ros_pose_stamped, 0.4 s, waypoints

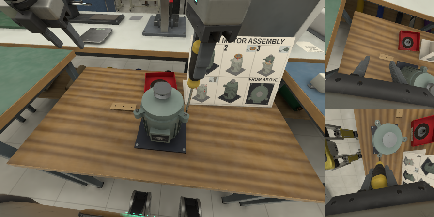R 354 -36 339, 0 0 -100, 98 18 0, 29. L 468 320 318, 40 2 -91, 3 -100 0, 56. Base. Head 6 51. Camera 116 8 490, 63 7 -78, 11 -99 0
right_pose: {position: {x: 0.3537, y: -0.0364, z: 0.3385}, orientation: {x: 0.642, y: 0.767, z: 0.000, w: 0.002}}
right_gripper: {position: 0.0289}
left_pose: {position: {x: 0.4680, y: 0.3199, z: 0.3180}, orientation: {x: -0.978, y: -0.014, z: -0.207, w: 0.005}}
left_gripper: {position: 0.0564}
base: {forward: 0.0000, left: 0.0000, turn_left: 0.000}
head: {pan: 0.107, tilt: 0.888}

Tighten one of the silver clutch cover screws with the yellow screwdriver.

right_pose: {position: {x: 0.3545, y: -0.0354, z: 0.3382}, orientation: {x: 0.222, y: 0.975, z: -0.002, w: -0.002}}
right_gripper: {position: 0.0005}
left_pose: {position: {x: 0.4682, y: 0.3197, z: 0.3181}, orientation: {x: -0.978, y: -0.014, z: -0.207, w: 0.005}}
base: {forward: -0.0001, left: 0.0000, turn_left: 0.000}
